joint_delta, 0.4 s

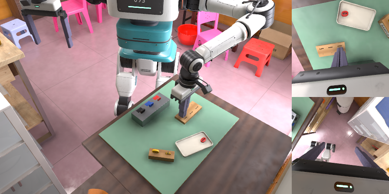R joints -24 129 40 109 -53 87 -141, 390 -297 270, 0 0 -100, 0 -100 0, 128. L joints 103 47 -116 102 -84 72 -72, 465 241 42, 0 0 -100, 83 -56 0, 1. Torso joints 304. Base. Camera 1078 211 728, -70 -14 -70, -19 98 0

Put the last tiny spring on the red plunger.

L519500513510515523507499
